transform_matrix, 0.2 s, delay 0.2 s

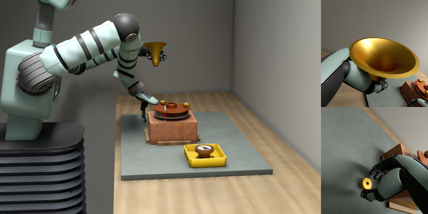R 457 14 885, 0 0 -100, 94 -35 0, 35, tips 13 15 105, 20 63 106, 5 63 106. L 498 303 1078, 0 -95 -31, -100 0 0, 27, tips 14 -19 104, 20 -58 105, 5 -60 105. Base. Camera 349 -1661 1363, 8 97 -25, 100 -9 -1
right matrix: 0.348 0.937 -0.004 0.457 0.937 -0.349 -0.002 0.014 -0.003 -0.003 -1.000 0.885; gripper: 0.035; thumb: 0.013 0.015 0.105; index: 0.020 0.063 0.106; middle: 0.005 0.063 0.106
left matrix: -0.003 -1.000 0.002 0.498 -0.308 -0.001 -0.951 0.303 0.951 -0.004 -0.308 1.078; gripper: 0.027; thumb: 0.014 -0.019 0.104; index: 0.020 -0.058 0.105; middle: 0.005 -0.060 0.105
base: 0.000 0.000 0.000

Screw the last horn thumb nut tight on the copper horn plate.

right matrix: 0.348 0.937 -0.004 0.457 0.937 -0.348 -0.001 0.014 -0.003 -0.004 -1.000 0.871; gripper: 0.026; thumb: 0.013 0.021 0.105; index: 0.020 0.058 0.106; middle: 0.005 0.059 0.106
left matrix: -0.002 -1.000 0.002 0.498 -0.310 -0.001 -0.951 0.304 0.951 -0.002 -0.310 1.078; gripper: 0.013; thumb: 0.015 -0.032 0.102; index: 0.020 -0.052 0.104; middle: 0.006 -0.053 0.103
